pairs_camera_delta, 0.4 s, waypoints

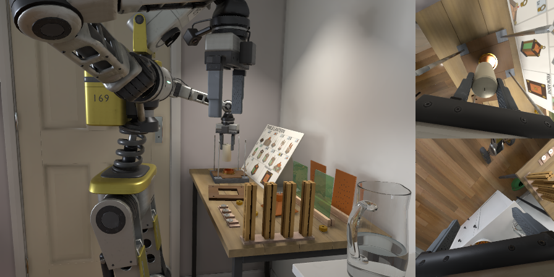R 35 -54 530, -2 99 15, 38 -13 92, 110. L 98 46 1486, -2 99 14, 92 7 -39, 45. Base. Camera 1199, 2 -99 -14

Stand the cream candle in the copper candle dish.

R: position x=-1 y=-1 z=-34 rotation rx=-0.6 ry=+3.6 rz=+0.4 | L: position x=+11 y=+24 z=+4 rotation rx=+0.4 ry=-1.1 rz=-0.4 grip=-7 | base forward=+0 left=+0 turn_left=+0.0
